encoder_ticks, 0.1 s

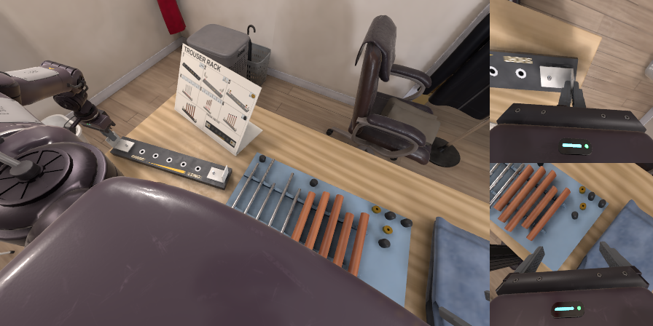R joints 67 124 -91 127 -44 18 51, 299 -412 194, 35 35 -87, 71 -71 0, 110. L joints 84 89 -124 50 -57 24 -109, 235 751 76, 0 1 -100, -22 98 1, 4. Torso joints 718. Base. Head 31 60. Camera 109 36 693, 43 26 -87, 51 -86 0
2815,3453,1018,3491,1547,2252,2631,110,3004,3061,638,2612,1398,2323,804,4,718,0,0,2048,2400,2731

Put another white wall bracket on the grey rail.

2815,3453,1017,3490,1547,2252,2631,110,2989,3053,629,2610,1419,2340,819,0,718,0,0,2048,2399,2731
